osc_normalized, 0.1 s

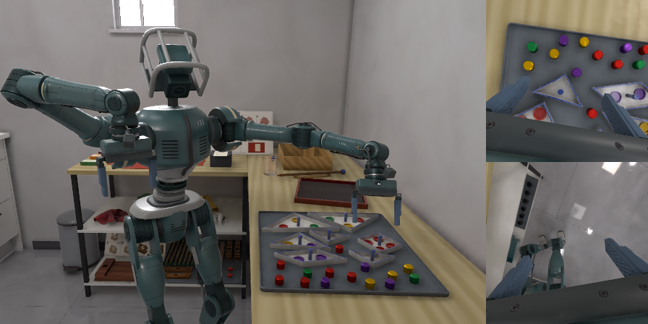R 383 -291 291, 0 0 -100, 0 -100 0, 110. L 677 338 146, 31 -29 -91, -70 -72 -1, 110. Base. Camera 1216 -552 583, -78 57 -26, 59 81 1

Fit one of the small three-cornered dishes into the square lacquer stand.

[0.000, 0.000, 0.000, 0.000, 0.000, 0.000, -1.00, 0.002, 0.004, -0.003, 0.004, 0.002, 0.007, -1.00, 0.000, 0.000, 0.000]
